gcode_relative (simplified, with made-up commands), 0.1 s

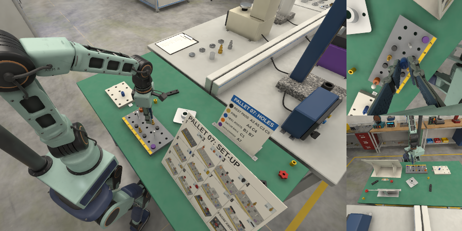R 311 -150 1011, 1 1 -100, -93 -36 -1, 19. Base. Camera -94 -503 1655, 56 31 -77, 47 -88 -2

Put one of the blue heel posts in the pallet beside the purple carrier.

G91 G1 X-8.3 Y-16.6 Z-10.3 A0.0 B0.0 C0.0 S0.0
